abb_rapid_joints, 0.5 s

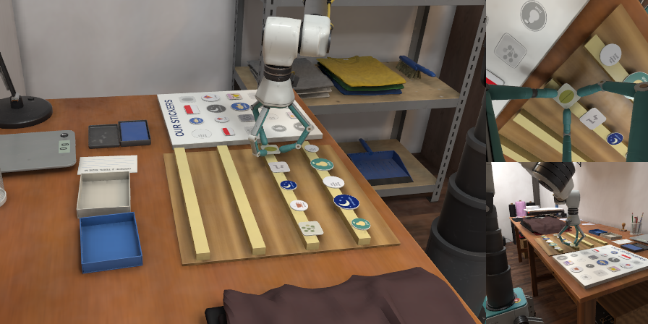R joints 45 54 -79 120 53 -81 -34, 430 -215 5, 0 0 -100, -19 98 0, 39, tips 0 -26 166, 23 13 167, -22 13 167. Torso joints 412. Base. Camera 820 834 636, -26 -83 -50, -96 27 6
MoveAbsJ [44.9,53.8,-79.1,120.1,53.2,-80.5,-34.3], vmax, fine, tool0;
g_MoveTo 39.3;
Set_thumb [0.0,-25.6,166.2];
Set_index [23.3,13.4,167.1];
Set_middle [-22.3,12.7,166.7];
Set_torso [412.0];
Set_base [0.0,0.0,0.0];

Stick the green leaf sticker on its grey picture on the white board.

MoveAbsJ [47.6,59.5,-76.2,118.4,59.6,-79.5,-42.8], vmax, fine, tool0;
g_MoveTo 24.4;
Set_thumb [0.0,-15.8,162.2];
Set_index [10.5,6.0,161.1];
Set_middle [-11.0,6.6,161.5];
Set_base [0.0,-0.1,0.0];
